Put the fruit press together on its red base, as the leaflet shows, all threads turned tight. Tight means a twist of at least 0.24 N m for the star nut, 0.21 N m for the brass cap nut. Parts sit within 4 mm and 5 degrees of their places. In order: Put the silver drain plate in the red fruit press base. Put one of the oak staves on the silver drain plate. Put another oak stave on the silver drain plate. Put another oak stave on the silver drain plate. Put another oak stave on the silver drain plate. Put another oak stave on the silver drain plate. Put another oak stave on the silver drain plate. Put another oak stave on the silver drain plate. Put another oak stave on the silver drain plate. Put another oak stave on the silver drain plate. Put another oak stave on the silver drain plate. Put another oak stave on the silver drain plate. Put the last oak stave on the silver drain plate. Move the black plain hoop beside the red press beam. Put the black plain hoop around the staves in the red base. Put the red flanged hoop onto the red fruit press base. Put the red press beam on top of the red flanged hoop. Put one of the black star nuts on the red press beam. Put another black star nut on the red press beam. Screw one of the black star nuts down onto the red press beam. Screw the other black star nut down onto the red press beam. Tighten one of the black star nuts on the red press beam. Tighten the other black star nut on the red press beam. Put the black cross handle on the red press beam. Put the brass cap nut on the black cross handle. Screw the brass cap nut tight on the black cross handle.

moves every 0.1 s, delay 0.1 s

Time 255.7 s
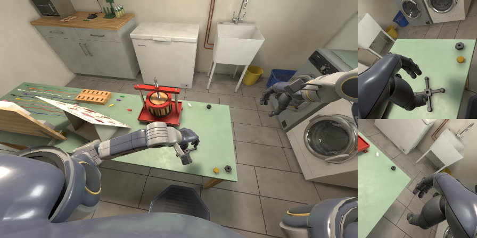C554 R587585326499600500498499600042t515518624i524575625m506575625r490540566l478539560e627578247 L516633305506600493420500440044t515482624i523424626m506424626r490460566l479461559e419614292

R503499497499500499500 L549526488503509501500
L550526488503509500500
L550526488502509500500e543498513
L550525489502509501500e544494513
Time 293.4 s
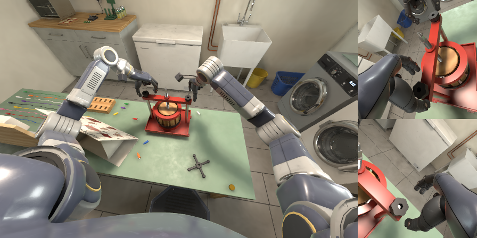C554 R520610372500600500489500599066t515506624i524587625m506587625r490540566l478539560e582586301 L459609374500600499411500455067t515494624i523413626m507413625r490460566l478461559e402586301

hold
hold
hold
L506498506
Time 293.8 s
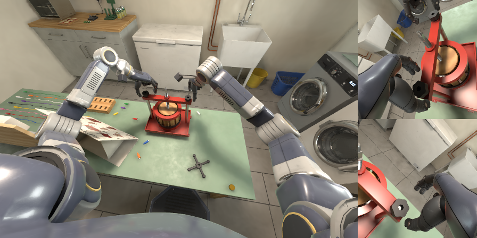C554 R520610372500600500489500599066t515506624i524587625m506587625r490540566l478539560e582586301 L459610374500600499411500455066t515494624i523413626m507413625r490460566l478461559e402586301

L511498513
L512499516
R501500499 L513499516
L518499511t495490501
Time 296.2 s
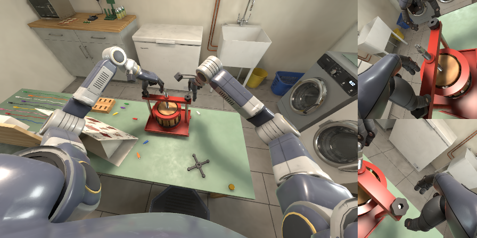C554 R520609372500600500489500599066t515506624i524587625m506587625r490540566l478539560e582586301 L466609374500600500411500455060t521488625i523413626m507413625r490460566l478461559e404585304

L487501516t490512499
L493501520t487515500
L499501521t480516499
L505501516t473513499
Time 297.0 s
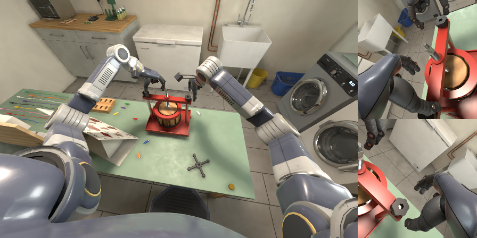C554 R520610373500600500489500599066t515506624i524587625m506587625r490540566l478539560e581586302 L469610380500600498412499453079t530507622i523413626m507413625r490460566l478461559e407584309

L510499491t472487498
L508499496t479486498
Lt485488498
Lt494495499
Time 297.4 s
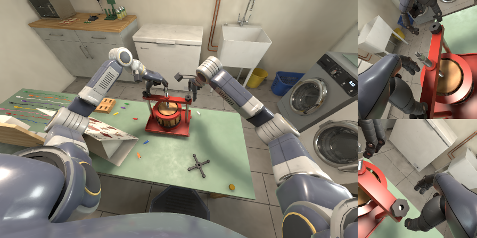C554 R520610373500600500489500599066t515506624i524587625m506587625r490540566l478539560e582586301 L473610375500600499411500454066t504494623i523413626m507413625r490460566l478461559e407585307

Lt498498500
Lt511503502
Lt512504502
L501499498t516505502
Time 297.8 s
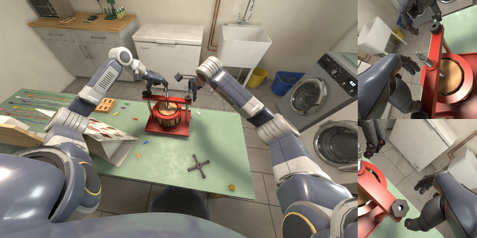C554 R520610372500600500489500599066t515506624i524587625m506587625r490540566l478539560e582586301 L473610375500600499411500455062t500489622i523413626m507413625r490460566l478461559e407585306

L501499498t509502501
hold
hold
R499491497500493500500t500508500i500491500m500492500 L498491498500494500500t500491500i500507500m500508500
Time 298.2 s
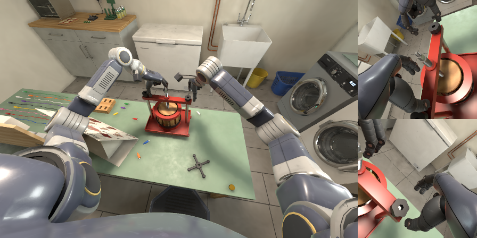C554 R520610372500600500489500599066t515506624i524587625m506587625r490540566l478539560e582586301 L473610375500600499411500455066t515494624i523413626m507413625r490460566l478461559e407585306

R498484496500485500500t500503500i500498500m500498500 L495484498500487500500t500489500i500511500m500511500
R497487494500474500500t501515499i499493500m500493499r500500498l500500498 L490487498501478500500t500495500m500505500e489495493
R496495492500465500500t500504500i500495500m500495500r500500501l501500500 L487495497500469500500t500497500m500504500e486498488
R496498492500461500500t500503500i500495500r500500501 L484498497500465500500t500497500
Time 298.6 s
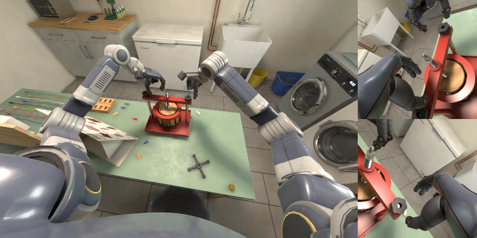C554 R518606371500600500467500594055t515513624i524582625m506583625r490540565l478539559e584585301 L470605374500600499421500439048t515485624i523422626m507421625r490460566l478461559e404584304

R495499493500460501500t500503500m500498500r500500501l500500501 L484499497500464500500t501485498i500506499m499508498r500500498l501500499
R495499493500460501500t501519497i499492499m500492498r500500498l500500498 L484499498500463501500t500498500i500502500m500502500r500500499l501500500
R495500492501460500500t500505499i500497499m500496499r500500499l500500499 L484499498500463501500t500503500i500499500m500499500r500500501l500500501
R495500492501460500500t500495500i500501500m500501500r500500501l500500501 L485499497500465500500m500497501r500500501l500500501e501496504
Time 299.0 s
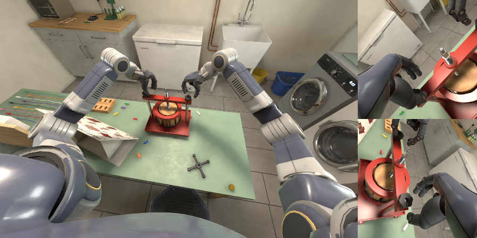C554 R516605368500600500419500559039t515522624i524576625m506576625r490540565l479539559e584585301 L463605374500600500464500407034t516476624i523427625m506427624r490460565l479461559e400584300

R495500492500462500500 L486501497500468500500e503495506
R496507494500473500500m500502501r500500501 L490507498500477500500
R498514496500484500500t500503501i500496501m500496501 L496513498500487500500t500496500i500504500m500504500
R500511497500493500500i500495500 L499510498t500495500i500505500m500505500
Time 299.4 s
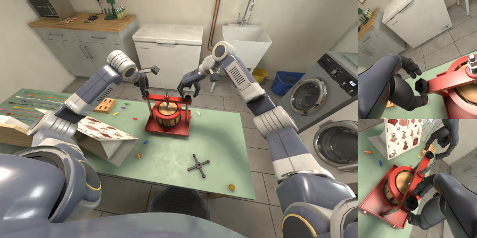C554 R514606365500600500401500511043t515518624i524576625m506576625r490540566l478539560e578581304 L456606373501600500509500400044t515483624i523424625m506424625r490460566l479461560e401584301

Rt500505500i500495500m500495500 L501503498500499501500t500495500i500505500m500505500
Rt500505500i500494500m500494500 Lt500496500i500505500m500505500
Rt500505500i500495500m500495500 Lt500497500i500505500m500505500
Ri500499500m500499500 L501499499t500497501i500501500m500500499
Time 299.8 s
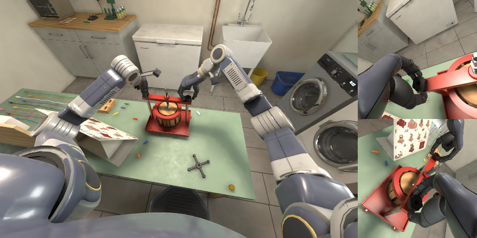C554 R513609365500600500400500504032t515523624i524571626m506571626r490540566l478539560e577582305 L456609373500600500514500401033t515477624i523429626m506429626r490460566l479461560e401585301

Rt500506499i500496499m500496499 Lt500497500i500500499m500499499
Rt501519494i499489497m500490496r500500497l501500498 Lt500496499i500505499m500504499
Rt503531489i498482495m499484494l501500497 Lt501483495i499512497m500511497r500500498l500500498
Rt503533486i497481494m499482492r500500497 Lt503471489i498519495m499517494r500500497
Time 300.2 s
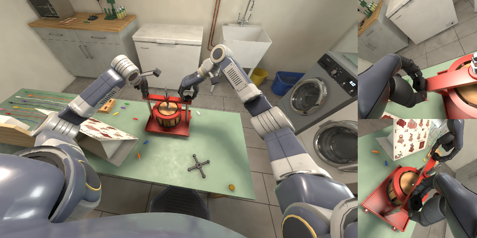C554 R513609365500600500400500505028t515526624i524569626m506569626r490540566l479539559e577582305 L456609373500600500514500401031t515475624i524429625m506430625r490460566l479461560e401585301

Rt503533487i497480494m499481493r500500497l501500497 Lt503467487i497520494m499517493r500500497l501500497
Rr500500497 Lm499517493r500500497
Rr500500497l500500498 Lr500500497l501499498
Rt503534486r500500497l500500498 Lt505468487r500500497l501500498
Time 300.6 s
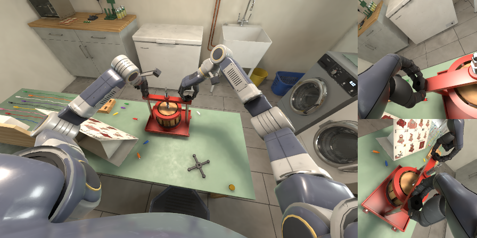C554 R513609365500600500400500505026t516527624i524568625m505568625r490540561l479539556e577582304 L456609373500600500514500401026t514473624i523431625m506432625r490460563l479461557e401585301

Li498520494r500500497l500500498
Rr500501497l500501498
Lr500499497l500500498
Lt504471489i498518494m500516494l500499498
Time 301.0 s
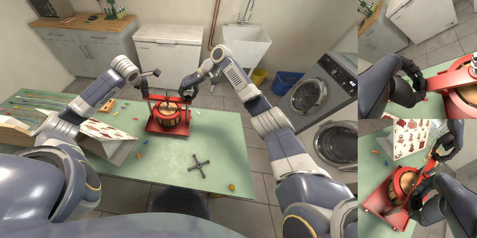C554 R513609365500600500400500505026t516527624i524568626m505568626r490540558l479540553e577582305 L456609373500600500513500401026t514473624i524431626m505432625r490460559l479460554e401585301

R502499499500501500500t502533486r499501499l500501499 L501499498500501500500t504478493i498515496m500512496r500499498l500499498
R502499499500508500500 L501499498500508500500
R501499499501515500500 L501499499500515500500t504474491i497517495m500514495r499499499l500499499
R502499499501518500500m500482492r500502499l500501499e512506493 L502499499500517500500t503471489i497519494m500515494
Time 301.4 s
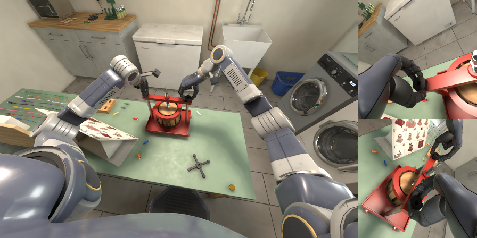C554 R514609365500600500400500509026t516527624i524568626m505568626r490541557l478541552e578582304 L456609373500600500508500400027t516473624i524431626m505432625r490459557l478459552e401585300

R502499499500518500500 L502499498500518500500t502468487i498521494m500516494r500499499l500499499
R502499499500519500500 L503499498500519500500t500468487i498521493r500498499
R502499499500519500500 L503499498500519500500t498468487m500514494
R502499499500519501500 L503499498500519499500t496468487e495498496
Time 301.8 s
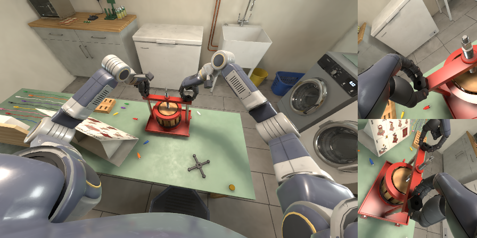C554 R514609365500600500407500536026t515526624i524567626m506568625r490543556l478542551e583586301 L456609373500600500482500402025t521473624i524431626m505434625r490458556l478458551e398586296

R502499499500519500500 L503499498500520499500
R502499500501518500500t502531489i497484495m500484494e506500497 L503498498500520500500t493469487
R502499500501518500500t503532487i497483494m500483493 L504498497500520500500
R502499499500519500500t503534486i497482494 L504498497500520500500
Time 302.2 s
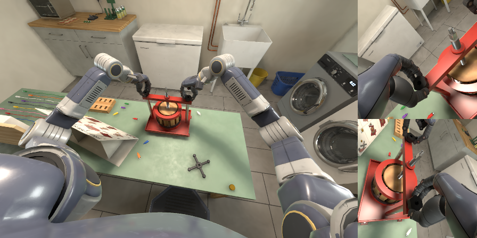C554 R514609365500600500420500560026t515526624i524567625m506568625r490543556l478542551e586587299 L456609374500600500456500410024t523472624i523431626m504436624r490457556l478458551e397585295

R502499499500519500500 L504498497500520499500t491469488
R503499499500518500500 L504498497500520500500
R503499499500518500500 L505499497500521500500t489469487
R503499499500519500500 L505499496500521500500t488469487
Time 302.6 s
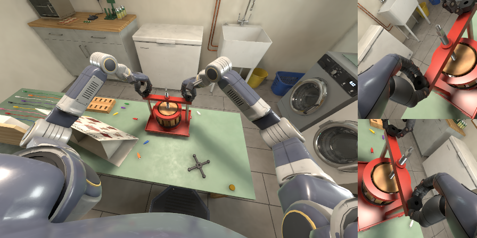C554 R514609365499600500440500580026t515526624i524567625m507568625r490543556l478542551e586588298 L456609374500600500434500425024t523472624i523430626m504436624r490457556l478458551e397586295

R503499500500518500500 L505498496499520500500t486469487m502511495
R503499499500511500500 L505498496499513500500
Lt485469487
L505498495500504500500
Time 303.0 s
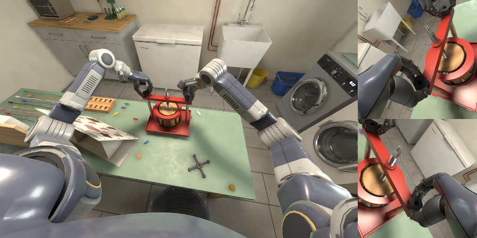C554 R514609365499600500460500592026t515526624i524567625m507568625r490543556l478542551e585589298 L456609374500600500419500442024t523472624i523430626m504436624r490457556l478458551e399585297

Lt495471488
R503499499 Lt513476491i498520494m500511495
R503499499501500499500t503527491i498487496m499487495 Lt515483494
Rt501510498i499496499m499496499 Lt513491498i499512497m500503498r500501502l500501501
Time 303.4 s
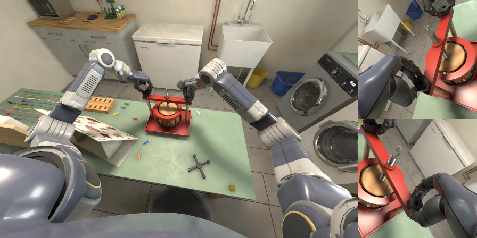C554 R514609364499600500460500592027t515525624i524567625m507567625r490543556l478542551e585589298 L456609374500600501418500443009t501460619i523433625m506440623r490457556l478458551e399585297

Rt500499500i500501500m500501500 Lt509508503i500500499m501492501r500503506l501502505
Rt499498500i500502500m500502500 Lt506520505i500493500m501485502r500502506l500501506
Rt499498500i500503500m501504500 Lt513523505i500492500m501484502r500501505l501501507
Rt499497500i500504500m500505500 Lt516519503i500492500
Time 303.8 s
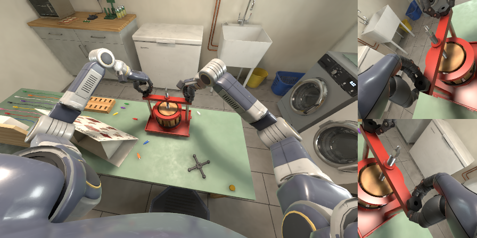C554 R514609365500600500460499592031t516522625i524568626m507569625r490543556l478542551e585589298 L456609373500600500417500444023t502469621i524430625m506432624r490459561l478460555e399585297

Rt500493500i500508500m500508500r500498503l501498502 Lt511509501i500497500m500497500r500500502l501501503
Rt500495500i499508500m499505500l500499503 Lt502501500r500500502
Ri500504500r500498506l501498506 L500501500t498497500i500501500r500500502
Ri500500499r500500504l500499503 Lr500500502
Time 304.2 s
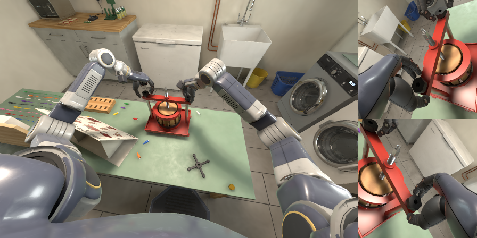C554 R514609365500600501460499592045t515517625i524577626m507576626r490541558l478541553e584589299 L456609373500600500417500445048t517486625i524423625m507423625r490459564l479461560e398585298

Rt500501500i500498500r500500503l501498503
Rr500500502l501499503
Rr500500502
Rr500500502
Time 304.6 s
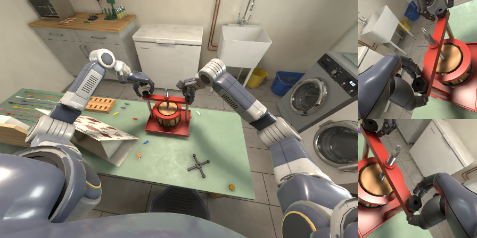C554 R514609365500600501460499592044t515517625i524577626m506577626r490541563l479538558e584589299 L456609373500600500417500444045t515483624i524423625m507423625r490459566l479461560e398585298

Rr500500502 L501499499500498500500
R501499499500497500500 L501499499500492500500e497498498
R501499498500494500500r500499501 L501499498500484500500
L501498498500475500500
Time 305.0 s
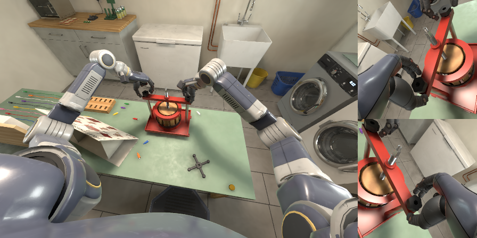C554 R514609365500600500457500590044t515518625i523576626m506577626r490541565l479539559e584588299 L456609373500600499422500438045t515483624i524424625m507423625r490459566l479461560e398585297

R501499499500498500500 L501499498500470500500
L501499499500468500500
L501499499500469501500e500496502
L501499499501476501500
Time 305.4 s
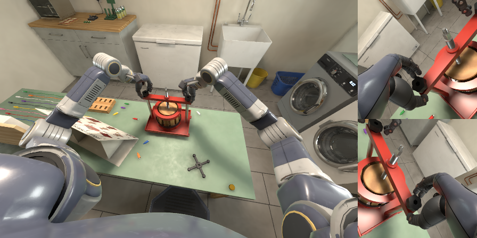C554 R514609365500600500455500589044t515518625i523576626m506577626r490540566l479539559e584588299 L456609373500600499457499410045t515483624i524424625m506423625r490459566l479461560e396586295

Rt500504500i500495500m500495500 L501499498501483500500t500496500i500504500m500504500
Rt500505500i500494500 L501499498500491500500t500495500i500505500m500505500
R500499498t500505500i500494500m500494500 Lt500495500i500505500m500505500
Rt500505500i500494500m500494500 Lt500496500i500505500m500505500
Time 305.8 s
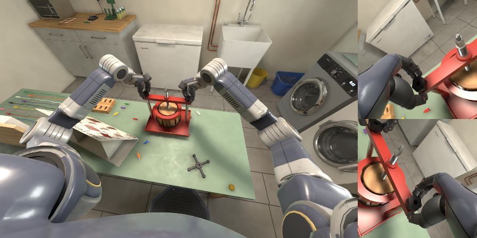C554 R514609365500600500455500589036t515521625i523571626m506572626r490540566l479539559e584589299 L456609373500600500477500403037t515479624i524428625m506427625r490459566l479461560e397585296

Rt500504500i500494500m500494500 Lt500496500i500505500m500505500
Rt500505500i500499500m500494500 Lt500496500i499500500m500501500
Rt500507498i500495498m500497498 Lt500495500i500499500m500499500
Rt502520494i499489497m499491496r500501498l500501498 Lt500493498i500504499m500504498l500500499
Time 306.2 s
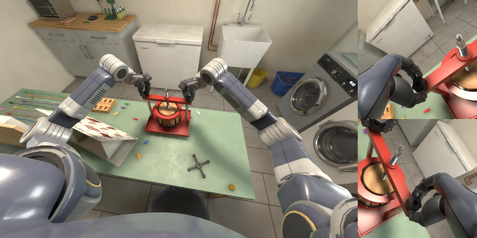C554 R514609365500600500455500589029t515524625i524569626m506567626r490540566l479539559e584588299 L456609373500600500477500403031t515476625i523430626m506430626r490459566l479461560e397585296

Rt502525492i498485496m499488495r500500497 Lt501481494i499512497m499512496r500500498l500500498
Rt503525492i498485496m499487495r500500497l501500497 Lt503470489i498518495m499518494r500500497l501500497
Rt503523493i498486496m500489496r500500497l501500498 Lt503468487i498519494m499518493r500500497
Rr500500497l501501498 L501499498t503467487r500500497l501499497
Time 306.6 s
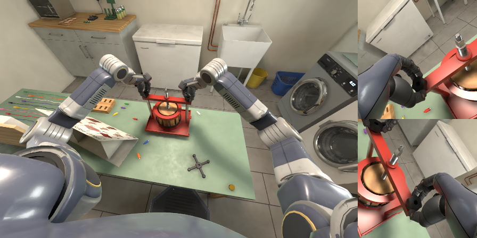C554 R514609365500600500455500589026t515526624i524568626m505566625r490540563l479539556e584589299 L456609373500600500477500403027t516473624i524432625m506432625r490459564l479461558e397585296

Rr500500497l500500498 Lr500500497
Lt502471489i497516495m500516494r500500497l500500498
Rr500501497l500500498 Lt501478493i497512497m500513496r500500497l500500498
Ll500500498
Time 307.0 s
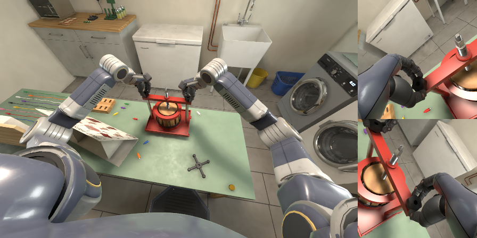C554 R514609365500600500455500589026t515526624i524568625m506567625r490540560l479539554e584589299 L456609373500600500477500403026t516473624i524432625m506431625r490460560l479460555e397585296

Li498513497r500499497l500499498
Rr499501498l500501499 Ll500499498
R501499498500502500500 L501499498500501500500
R501499498500508500500 L501499498500508500500r499499499l500499499
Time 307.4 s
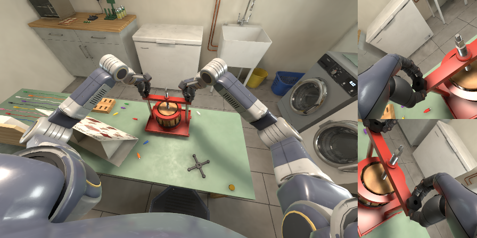C554 R514609365500600500455500589026t515526624i524568626m506567625r490541557l479540552e584589299 L456609373500600500477500403027t516473624i523432625m506431625r490459557l479459552e397585296

R501499498500514500500r500501499l500501499e496497504 L501499498500515500500t501475492i499514496
R501499498500518500500 L501499498500518500500t501472490i498516495m500515494r500499499
R501499498500519500500 L501499498500519499500t501469487i498518494m500516493r500499499e498498499
R501499499500518500500 L502499498500519499500t500468487m500516493
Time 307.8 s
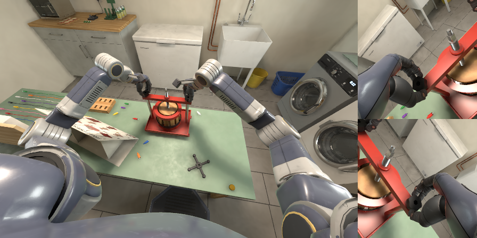C554 R514609365500600500475500597026t514526624i524568625m506567625r490542556l478542551e583588300 L456609373500600500457500410026t518473624i524432625m505433625r490458556l478459551e396585295

R501499499500518500500t505525492i498486496r500501500 L502499498500519500500t498468487i498519494
R501499499500519500500 L503499498500519500500t496469487m501515494
R501499499500519500500t506529489i497484495m500487494 L503499497500520500500
R501499499501518500500t507532488i497483495m500486494 L504499497500520500500t492469487
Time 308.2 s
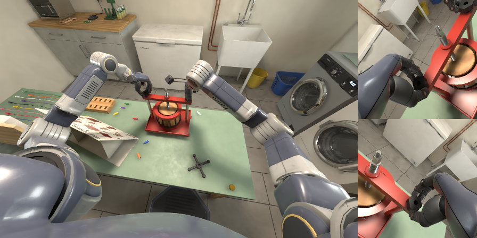C554 R514609365500600500503500600026t513526624i525567625m506566625r490543556l478542551e578587302 L456609373500600500434500425024t523472624i524432625m504435624r490457556l478459551e396585295

R501499499501518500500t508534487i497482494m499485494e487494506 L504499496500520500500
R501499499500519500500m499485494 L504499496500521500500t488469487m502512495
R502499499500518500500t511534486 L505499495499520500500
R502499499500511500500 L505498494499513500500t485469487m502511495
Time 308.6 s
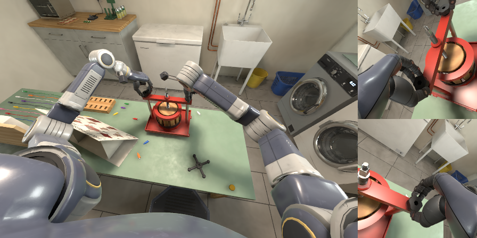C554 R514609365500600500530500595025t510526624i525566625m506566625r490543556l478542551e573586304 L456609374500600500417500445023t526472623i524431626m504436624r490457556l478459551e398584297

Lt483469487i498521493
Rt514534486 Li498517494m501514494
L501499499500502500500
hold
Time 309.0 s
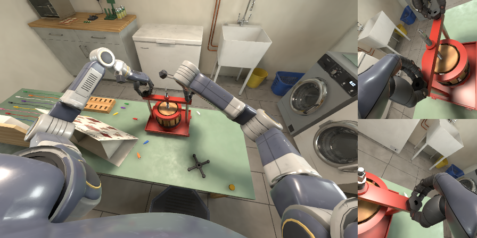C554 R514609365500600500535500594025t511526624i525566625m506566625r490543556l478542551e570585305 L456609373500600500413500451024t521472624i524435625m506432625r490457556l478459551e399584299

Rt510526492i497486496m500489496 Lt494476492i498511497m500513496
Rt503509498i499495499m500496499 Lt496492498i499504499m500504499
Rt500499500i500501500m500501500 Lt500501500i500499500m500499500
Rt500498500i500502500m500502500 Lt499502500i500498500m501498500
Rt500498500i500504500m500503500 Lt499503500i500497500m501497500
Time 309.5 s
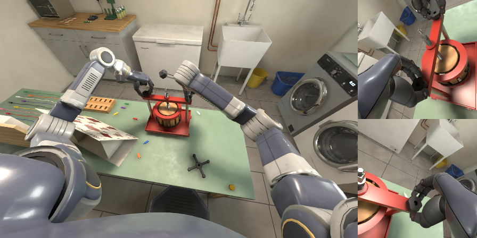C554 R514609365500600500536500593029t510523624i525567625m506567625r490543556l478542551e570585305 L457609373500600500413500451027t522474624i524433625m505431625r490457556l478459551e399584299

Rt501497500i500504500m500504500 Lt499503500i500496500m500496500
Rt503492500i499508500m500508500r500498503l501498502 Lt496509500i500493500m500491500r500500503l500501502
Rt503494500i499506500r500499503l501498505 Lt495508500i500494500m500494500r500501504l500502505
Rt503497500r500498507l500499504 Lt495505500i499495500m501498500r500502507l500501504
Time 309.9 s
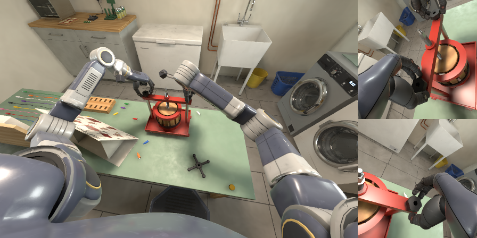C554 R514609365500600500536500593041t512518624i525574625m506573625r490542558l479540552e570585305 L456609373500600499412500452040t519481624i524427625m506424625r490458558l478459552e399584299

Rr500499505l500499503 Lt497501500r500501504
R501499498t501501500r500500504l500500502 Lr500499503l501500502
Rr500500502 Lr500500502
Rr500500502l500500502 Lr500500502l500500502
Ri499500500 Ll500500502
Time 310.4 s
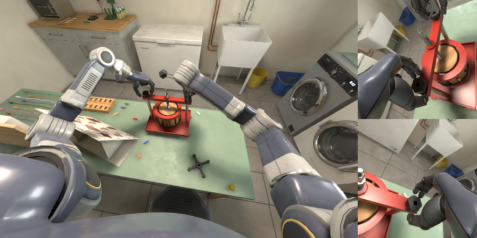C554 R514609365500600500536500593044t514517624i524576625m506576625r490541565l478539557e570585305 L456609373500600499412500452045t516483624i523424625m506424625r490459564l478460557e399584299

R501500499500499500500r500500501l500500502 Lr500501501
R501499499500492500500l501500501 Lr500501501
R501499498500483500500l501500501 Lr500501501
R501499498500475500500 Ll501501501
R501500499500469500500e524503491
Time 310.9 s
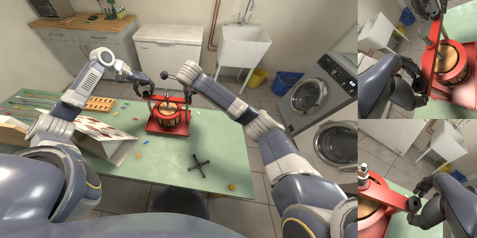C554 R514609365500600500524500597044t514517624i523577625m506576625r490541566l479539559e573586304 L456609373500600499412500452045t516483624i523424625m506424625r490460566l478460559e399584299

R501499499500466500500
R501499499500465501500
R501499499501466501500
R501499499501469501500
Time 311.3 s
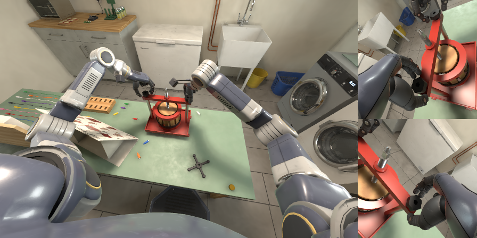C554 R514609365500600500474500597044t514517624i523576625m506576625r490541566l479539559e582588300 L456609373500600499412500452045t516483624i523424625m506424625r490460566l479461560e399584299

R501499499500475501500
R501499499500483500500t501504500i500496500m500496500e505496500
R501499499500491500500t501505500i500495500
Ri500495500m500495500
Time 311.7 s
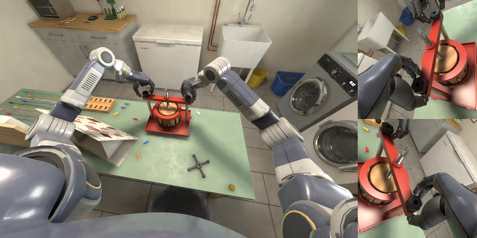C554 R514609365500600500440500580042t515518624i523576625m506575625r490541566l479539559e586588299 L456609373500600499412500452045t516483624i523424625m506424625r490460566l479461560e399584299

Rt500504500i500495500m500495500
Ri500495500m500496500
Rt500503500i500499500m500495500
R501500498t500503500m500495500
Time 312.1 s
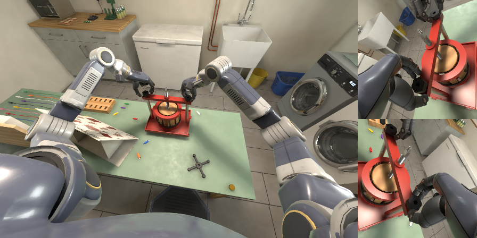C554 R514609365500600500438500579031t515523624i524570626m506569625r490541566l479539559e586587299 L456609373500600499412500452045t516483624i523424625m506424625r490460566l479461560e399584299

Rt500499500i500498499m501500500
Rt501512497i499491498m500495498r500500499l500500499
Rt502525492i499485496m500488495r500500497l500500497
Rt503533488i498481495m499483493
Rr500500497l501501497
Rt503532488i497481494r500500497l501501498
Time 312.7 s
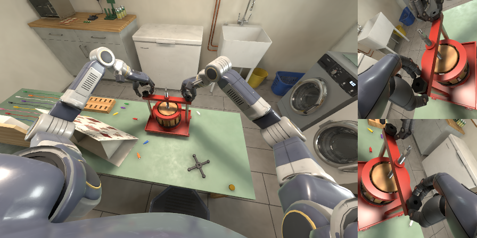C554 R514609365500600500438500579026t515527624i524568625m506566625r490541563l479539557e586587299 L456609373500600499412500452045t516483624i523424625m506424625r490460566l479461560e399584299

Rl501501498
Rr500500497l500500498
hold
Rr500501497l500500498
hold
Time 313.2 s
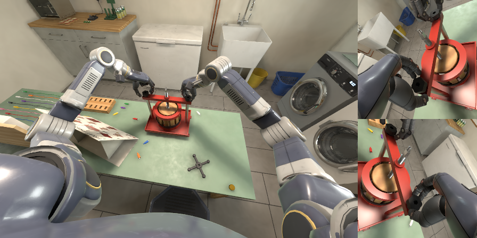C554 R514609365500600500438500579026t515527624i524568625m505566625r490541559l479540553e586587299 L456609373500600499412500452045t516483624i523424625m506424625r490460566l479461560e399584299

R501499498500501500500
R501499498500508500500r499501498l500501499
R501499499501515500500
R501499499501518500500
